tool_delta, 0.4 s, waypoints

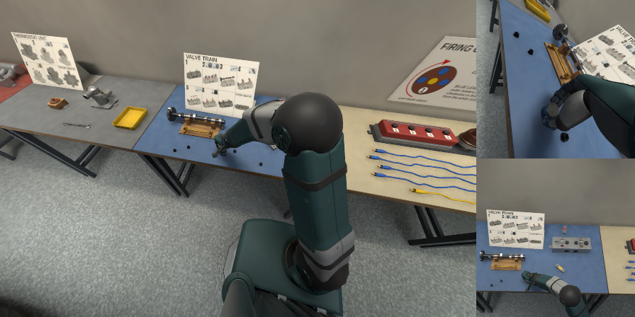R -82 653 469, 0 100 0, -49 0 87, 32, tips 15 23 125, 21 70 125, 4 69 125. Base. Camera 680, 0 84 54, 100 0 0

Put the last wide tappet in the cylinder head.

R500500500500500500482t501507499i501496500m500496499
